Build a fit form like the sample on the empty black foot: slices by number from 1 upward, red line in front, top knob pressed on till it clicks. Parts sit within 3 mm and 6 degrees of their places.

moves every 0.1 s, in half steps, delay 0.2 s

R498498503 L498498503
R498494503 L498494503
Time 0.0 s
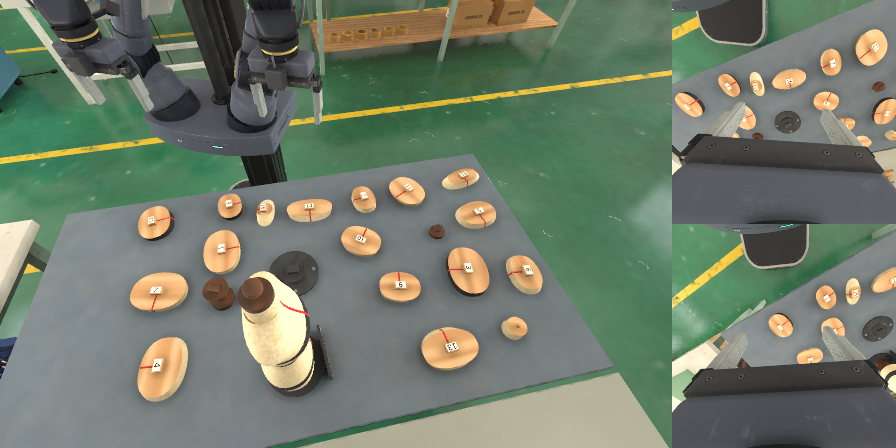C554 R382595400500600500597500477110e381538478 L473598391500600500597500477110e468533469

R499480502e500482500 L499480502e500482500
R499464502e500464500 L499462502e500464500
R498450503e500454500 L498450503e500454500
R498448503e500456500 L498446503e500456500
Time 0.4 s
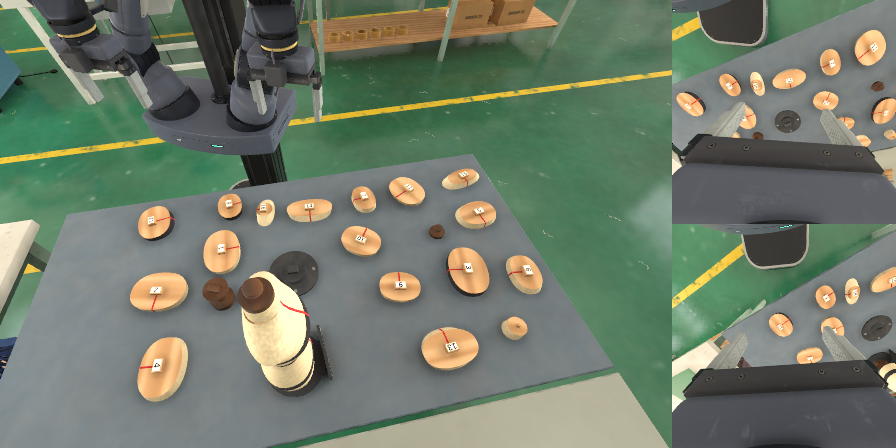C554 R382593400500600500597500477110e381537478 L473595391500600500597500478110e468532469

R499450502e500456500 L499448502e500456500
R499454502e500456500 L499452502e500456500
R498456503e500458500 L498456503e500458500
R498460503e500458500 L498458503e500458500
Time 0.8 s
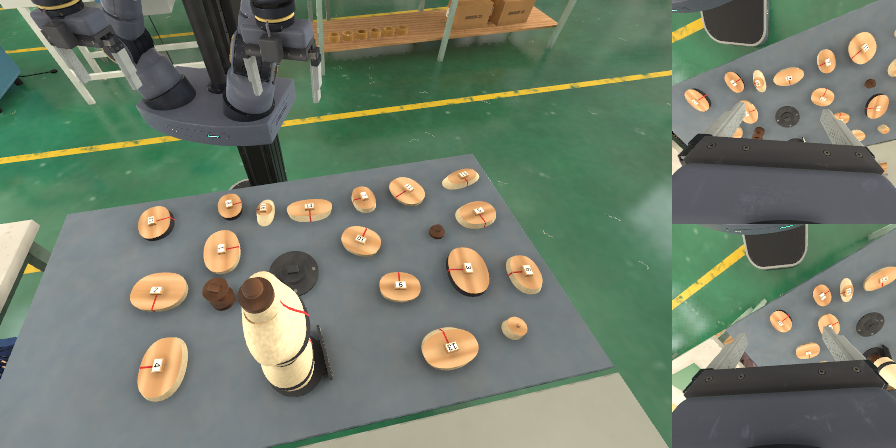C554 R382582400500600500597500477110e380528478 L473585391500600500597500478110e468522469

R498472503e503460499 L498472503e500460500
hold
hold
hold
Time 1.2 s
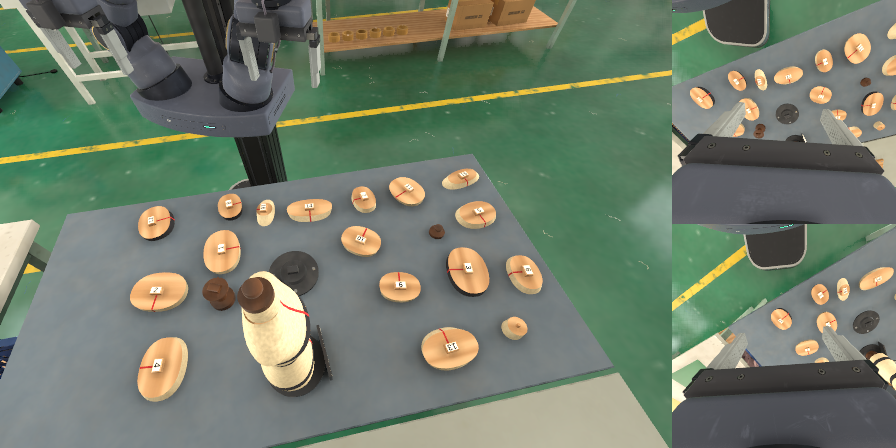C554 R382575400500600500597500477110e380519478 L473578391500600500597500478110e468513469

hold
L496496502
hold
R494492503498500499500
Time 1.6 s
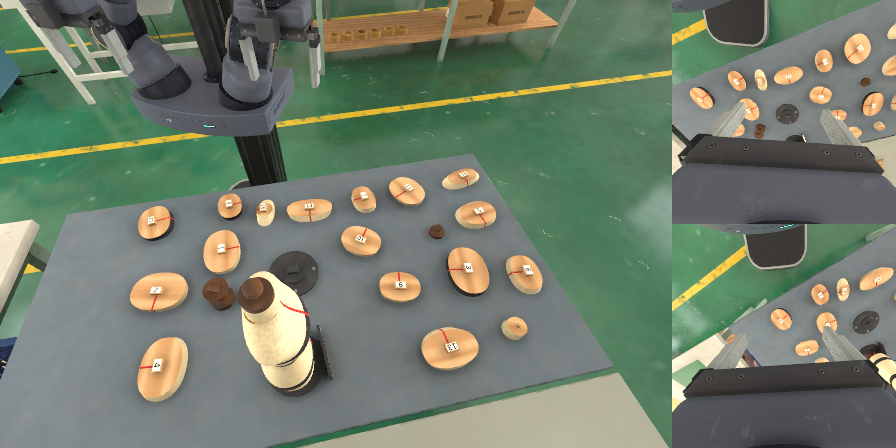C554 R382575400500600500597500477110e381518478 L473578391500600500597500478110e468513469

R487480506496502500500
R477466512492506502500
R464452518487508502500e469480538
R450440522486510501500e452474546
R438434527484512500500e441474549
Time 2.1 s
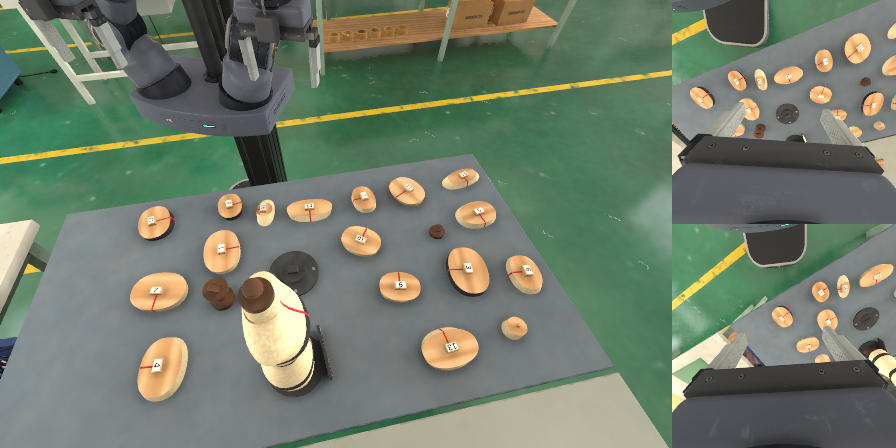C554 R380572400500600497597500475110e379517481 L473578391500600500597500478110e468513469

R426432529483514497500e431476555
R415436532484516495500e420478555
R400444532486518496500e407480553
R392462530490518494500e398486545
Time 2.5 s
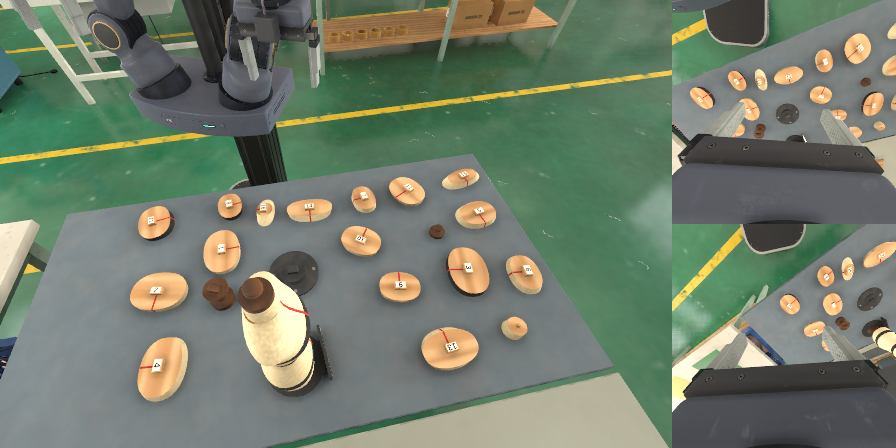C554 R368559405500599485595496468110e367512491 L473578391500600500597500478110e468513468

R385478526492518493500e387492536
R388500518498518492500e384500521
R390520510502518492500e381506505
R398542501507516495500e383512490
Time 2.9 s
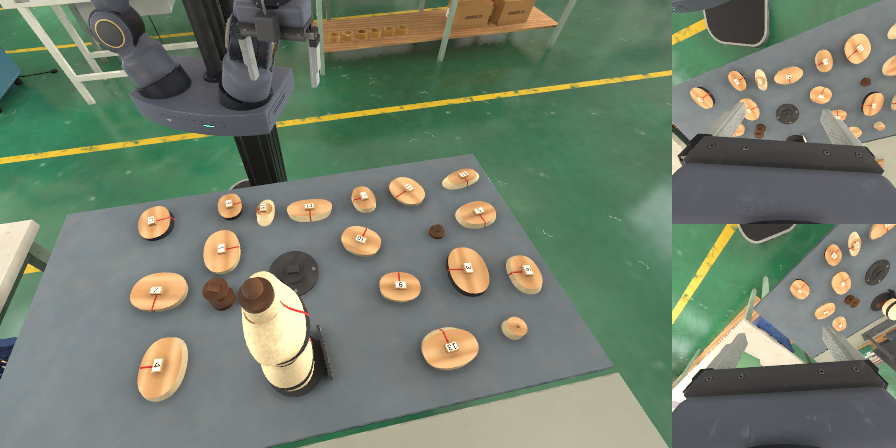C554 R346550411502597477589488457110e345508501 L473578391500600500597500478110e468512468

R409558494511512497500e388518477
R425570486513508498500
R440576484514506499500e412526456
R453580482516504500500e422528450
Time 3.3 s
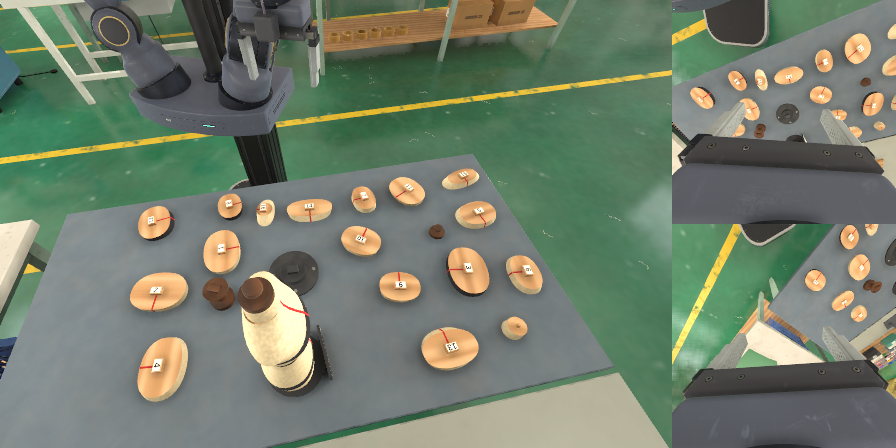C554 R325558411504598481583486446110e321511500 L473578391500600500597500478110e468512468

R468578484517502503500e439526446
R477572484513500505500
R486560488510498506500
R492548491509498505500
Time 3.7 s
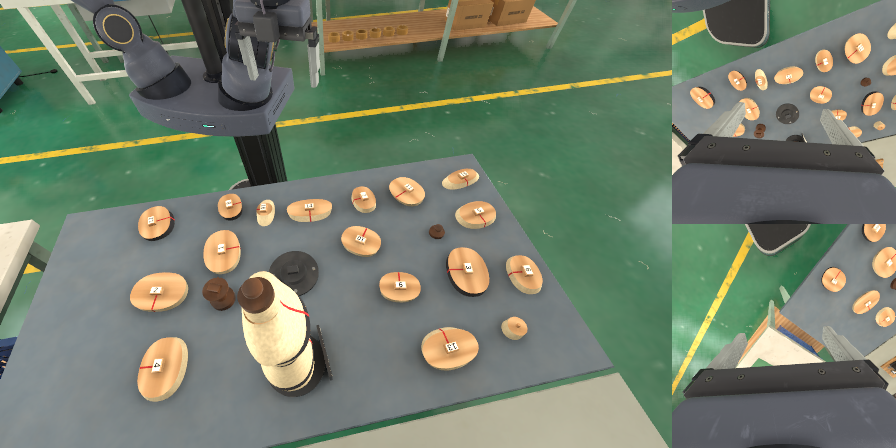C554 R315573408504599491582491443110e305516489 L472578391500600500597500478110e468513469

R494534494507500504500
R498518499503500502500
R499506502
hold
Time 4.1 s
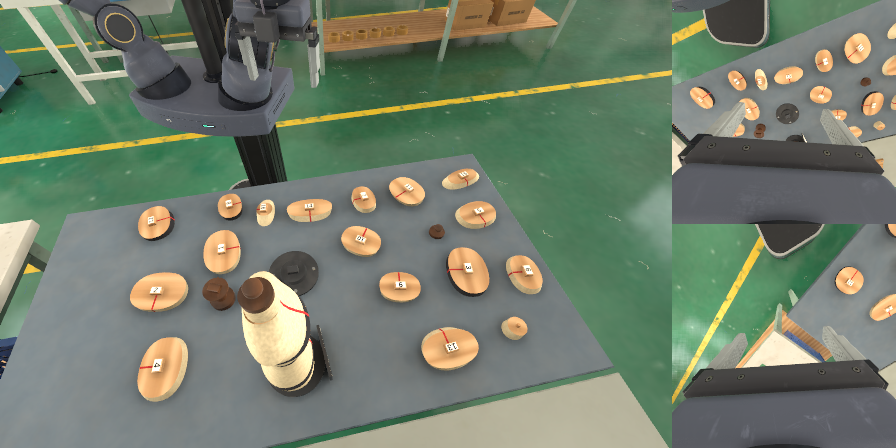C554 R312585404500600500582500443110e298520482 L472578391500600500597500478110e468513469

hold
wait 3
R501496505
hold
hold
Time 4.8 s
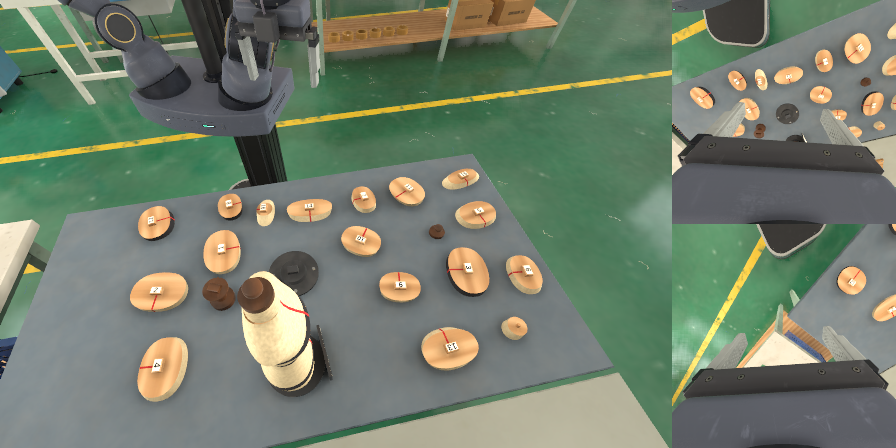C554 R312586404500600500582500443110e298521481 L472578391500600500597500478110e468513469

hold
hold
B505503505
B514510514
B525517524
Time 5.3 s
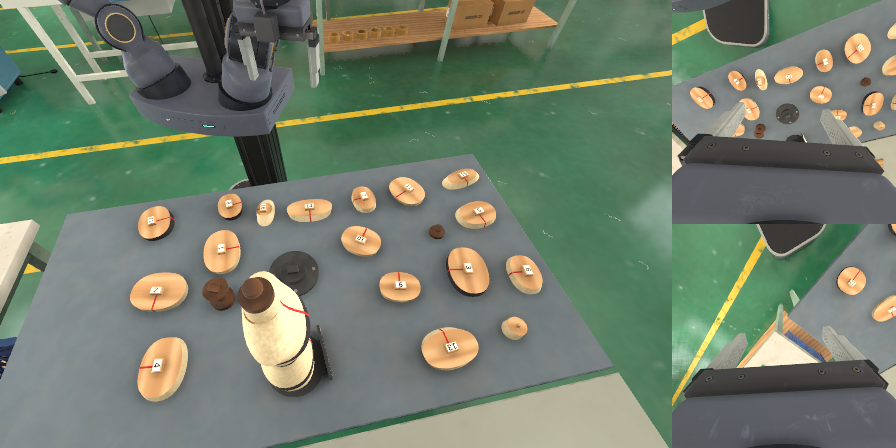C554 R312586405500600500582500443110e298521481 L472578391500600500597500478110e468513469

B534523532
B542529540
B547533546
B552537551
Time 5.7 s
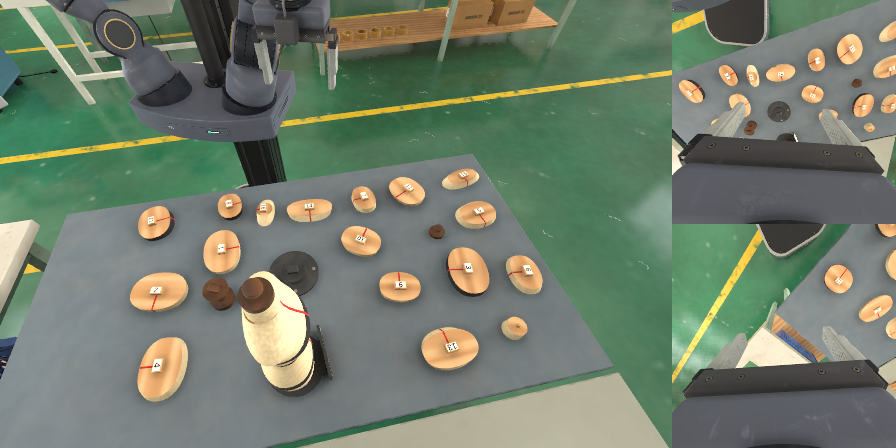C554 R322586389500600500586500448110e303520465 L483577386500600500599500484110e474513463

B553539553
B554540554
B552538552
B549535548
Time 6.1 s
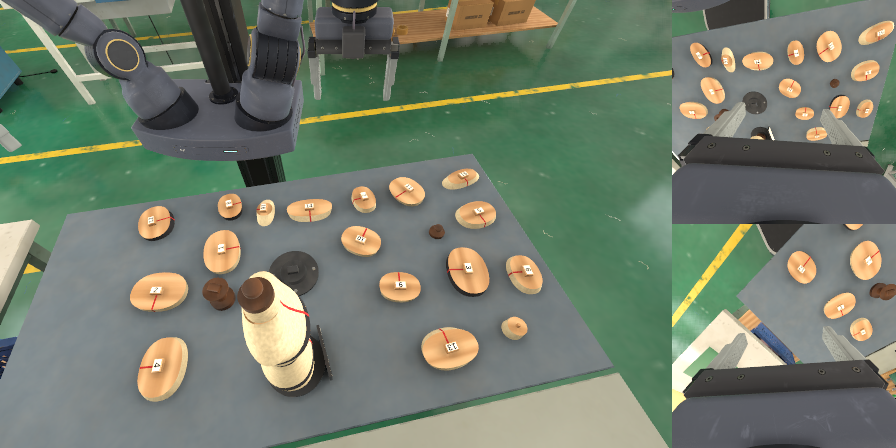C554 R348586356500600500592500461110e319521428 L508578376500600500600500498110e488513451

B543530542
B537525536
B528519527
B518512517
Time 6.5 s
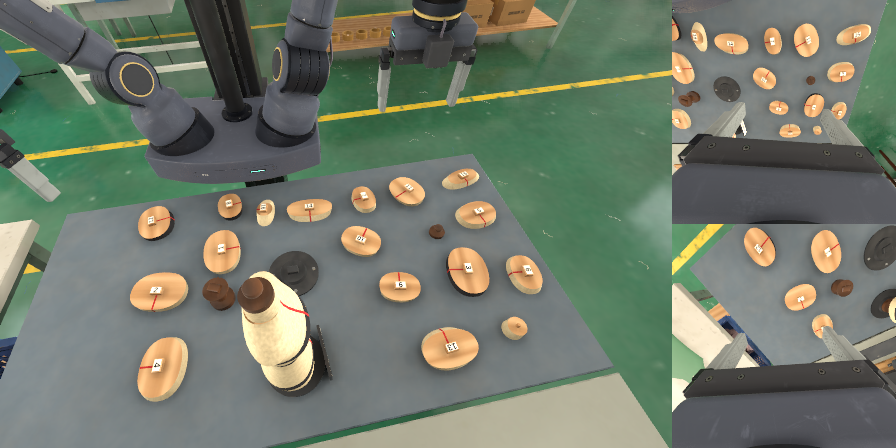C554 R379586328500600500597500475110e339520396 L534578369500600500599500512110e503513442

hold
hold
hold
hold
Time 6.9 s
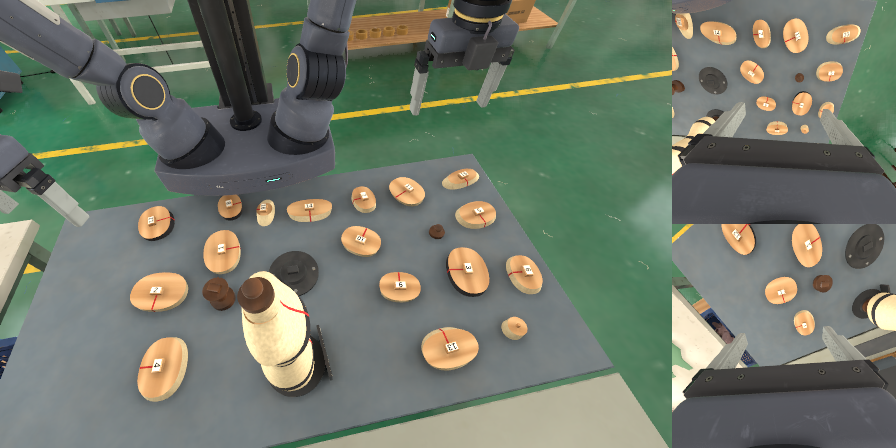C554 R392586318500600500598500480110e349520383 L545578368500600500598500518110e509513439

hold
hold
hold
hold
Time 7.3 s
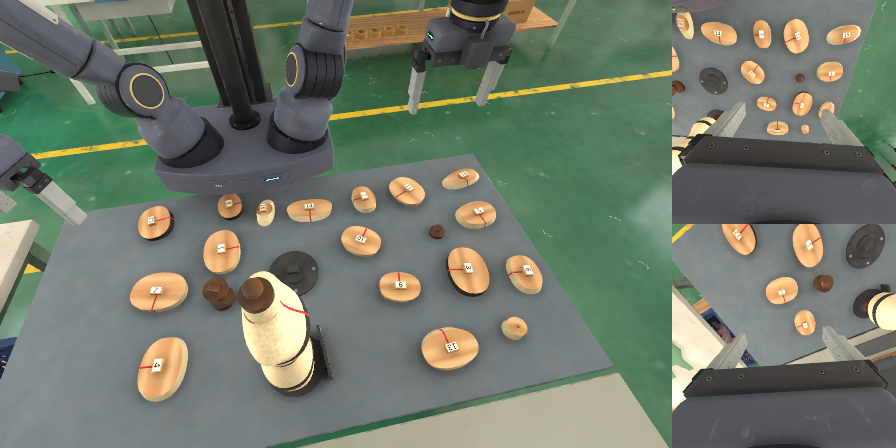C554 R392586318500600500598500480110e348521383 L544578368500600500598500518110e509513438

E492500
E468498
E435497
E401495
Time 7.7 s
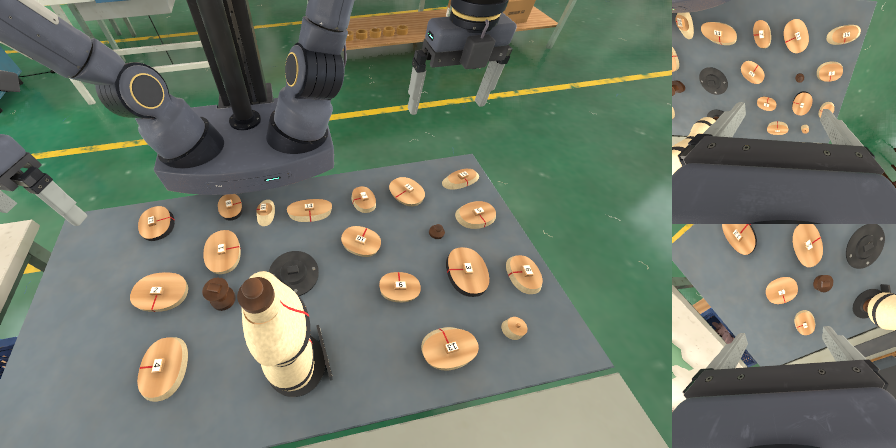C554 R391586318500600500598500480110e348520383 L544578368500600500598500518110e509513438

E380494
E376494
E390494
E421496
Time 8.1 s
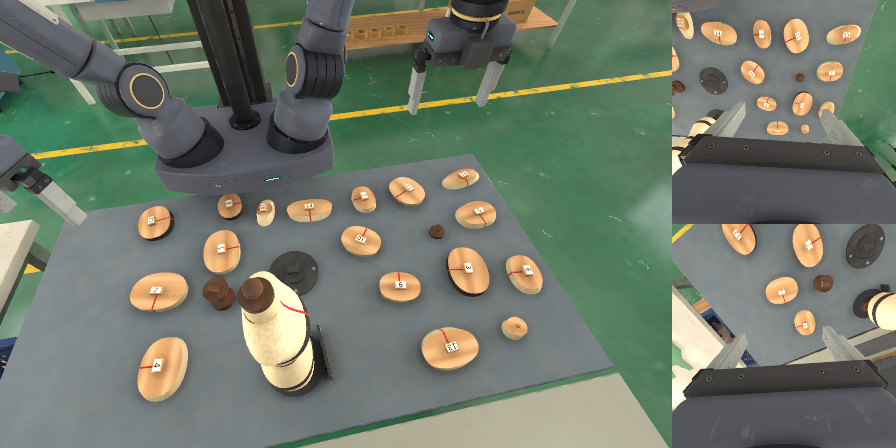C554 R391586318500600500598500480110e348521383 L544578368500600500598500518110e509513438

hold
hold
hold
hold
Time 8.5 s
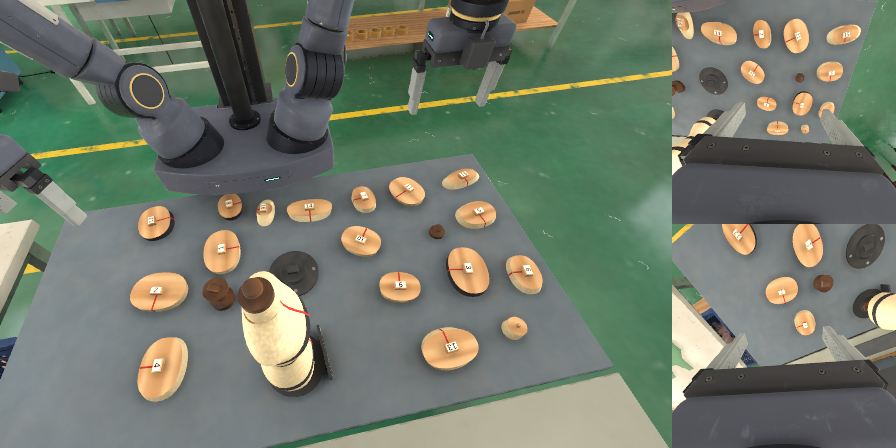C554 R391586318500600500598500480110e348521383 L544578368500600500598500518110e509513438

hold
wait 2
R510514504500500500460
R520534503500500500460
R538566505500500500460
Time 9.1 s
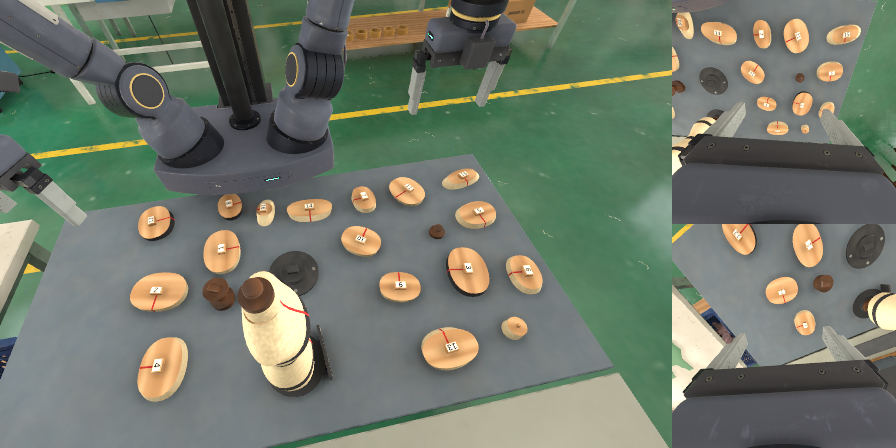C554 R391586318500600500598500480110e348521383 L544578368500600500598500518110e509513438

R552590503500500500460
R566608506500500500460
R570614506498500500467e511542417
R572616509e520548412
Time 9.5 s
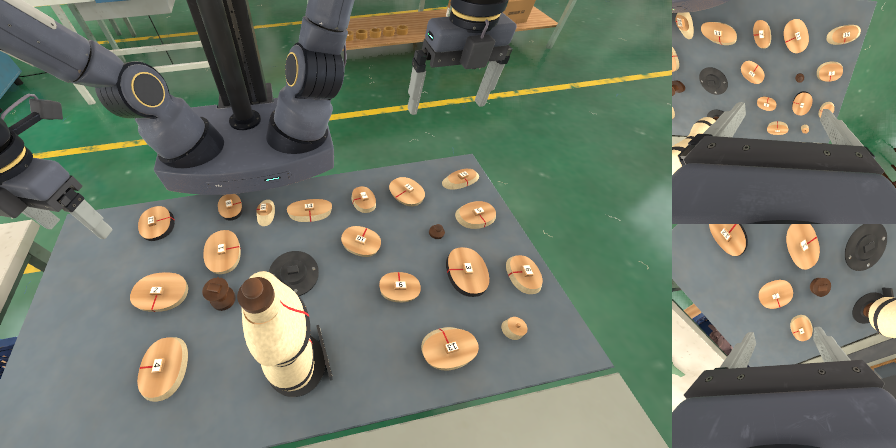C554 R399599318500600500598500480077e348524375 L544578368500600500598500518110e509513438

R572618509e532554408
R572618507
R570614506
R558596506
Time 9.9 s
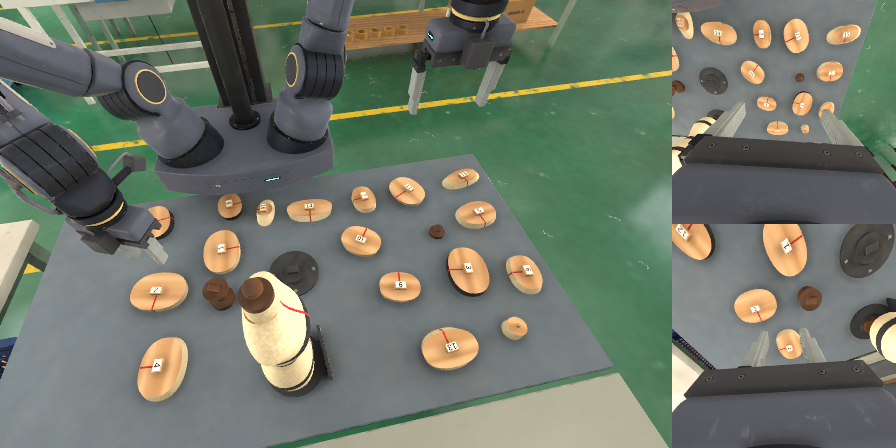C554 R414624319499600500598501480044e353534357 L544578368500600500598500518110e509513438

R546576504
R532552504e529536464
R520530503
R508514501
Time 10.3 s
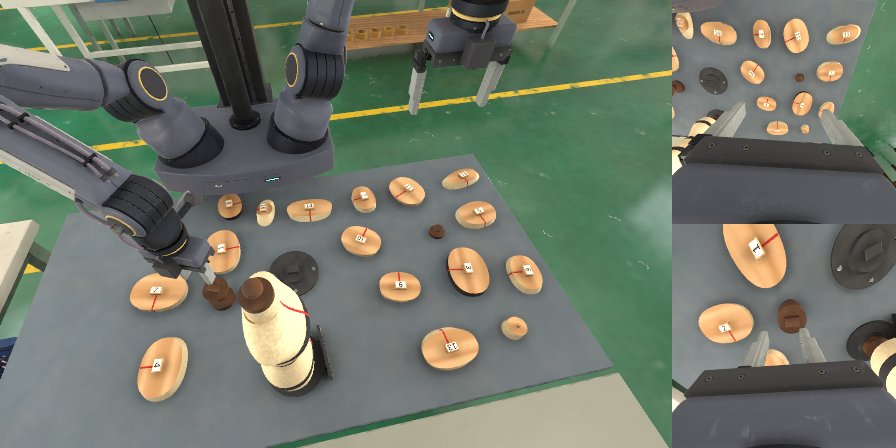C554 R426643320499600500598501480044e365544342 L544578368500600500598500518110e509513438

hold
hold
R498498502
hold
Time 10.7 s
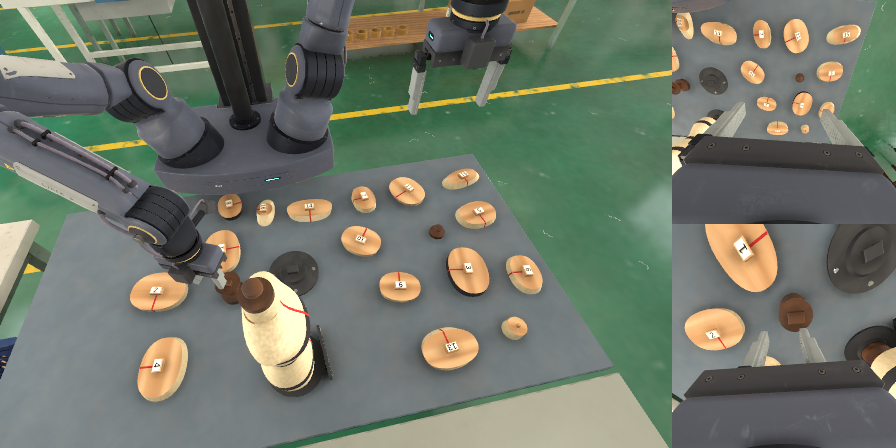C554 R429650321499600500598500480044e367548339 L544578368500600500598500518110e509513438

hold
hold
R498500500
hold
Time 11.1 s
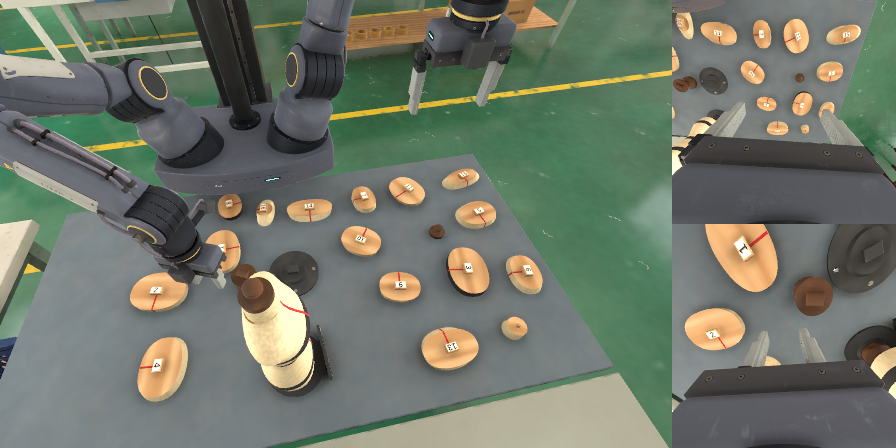C554 R429649321500600500598500480044e367548339 L544578368500600500598500518110e509513438

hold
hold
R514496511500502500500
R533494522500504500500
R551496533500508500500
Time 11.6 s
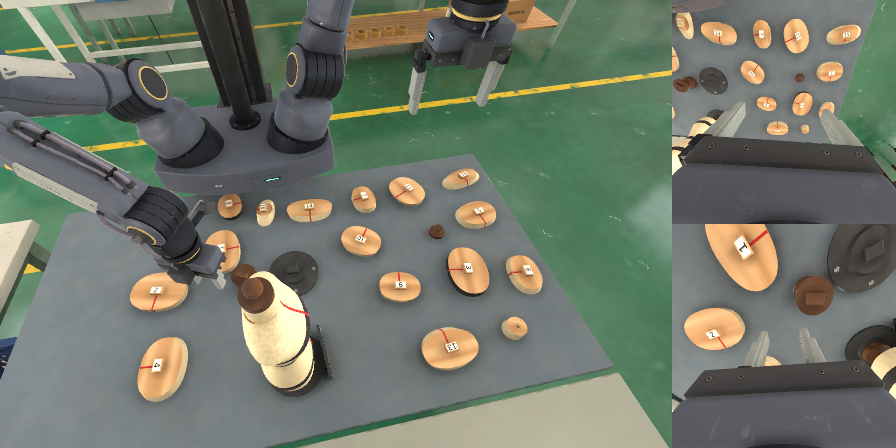C554 R429650320500600500598500480044e367548339 L544578368500600500598500518110e509513438

R560500539500512498500
R549500533500510498500
R531500522500506500500
R512500510
